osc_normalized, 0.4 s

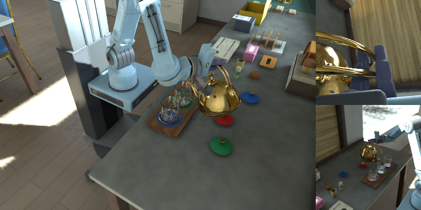R 570 -75 258, 64 76 -10, 19 -2 98, 8. Camera 721 -728 660, -38 63 -68, 85 52 1

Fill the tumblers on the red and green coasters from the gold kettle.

[0.000, 0.000, 0.000, 0.000, 0.000, 0.000, 1.00]
